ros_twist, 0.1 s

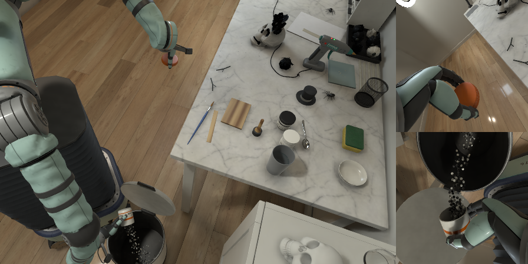R 197 -337 509, 93 34 15, 2 36 -93, 44, tips 14 12 104, 17 69 106, 3 68 107. L 540 -4 915, 0 0 -100, -47 -88 0, 51, tips 11 -6 105, 18 -69 105, 3 -71 105. Camera 255 -693 1593, 29 46 -84, 90 -44 7

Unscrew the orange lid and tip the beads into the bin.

right_twist: {linear: {x: 0.004, y: -0.009, z: 0.022}, angular: {x: 0.59, y: 0.27, z: -0.07}}
right_gripper: {position: 0.029}
right_thumb: {thumb_x: 0.000, thumb_y: 0.000, thumb_z: 0.000}
right_index: {index_x: 0.000, index_y: 0.000, index_z: 0.000}
right_middle: {middle_x: 0.000, middle_y: 0.000, middle_z: 0.000}
left_twist: {linear: {x: 0.000, y: 0.000, z: 0.000}, angular: {x: 0.00, y: 0.00, z: 0.00}}
left_gripper: {position: 0.036}
left_thumb: {thumb_x: 0.000, thumb_y: 0.000, thumb_z: 0.000}
left_index: {index_x: 0.000, index_y: 0.000, index_z: 0.000}
left_middle: {middle_x: 0.000, middle_y: 0.000, middle_z: 0.000}
